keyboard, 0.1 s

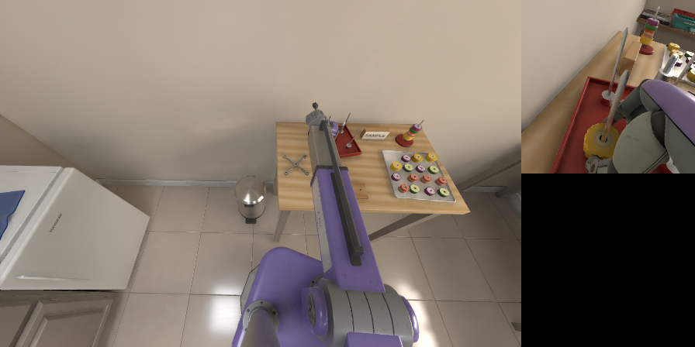R 352 750 730, 1 90 44, 100 0 -1, 22, tips 14 16 122, 15 73 123, 7 33 76, -8 29 68, -18 31 60. Base. Camera 810, 0 85 52, 100 0 0

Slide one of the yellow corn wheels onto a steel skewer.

> a2 r2 thumb 0 -1 0 ring 1 0 1
